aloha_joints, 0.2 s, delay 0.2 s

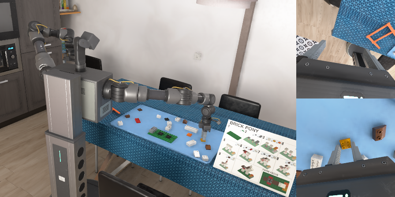R joints 87 66 -111 46 -72 15 -42, 438 -725 33, 0 0 -100, -91 -42 0, 31. L joints -31 135 39 115 -72 33 147, 444 388 311, 0 0 -100, 0 -100 0, 110. Torso joints 673. Base. Camera -1214 -963 1025, 84 34 -41, 40 -91 7
[-0.535, 2.355, 0.689, 2.003, -1.257, 0.582, 2.561, 1.00, 1.522, 1.154, -1.936, 0.811, -1.257, 0.263, -0.730, 0.28, 0.673, 0.000, 0.000, 0.000]

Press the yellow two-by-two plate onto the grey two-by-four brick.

[-0.536, 2.356, 0.689, 2.002, -1.257, 0.582, 2.560, 1.00, 1.498, 1.146, -1.935, 0.797, -1.237, 0.273, -0.730, 0.12, 0.673, 0.000, 0.000, -0.001]
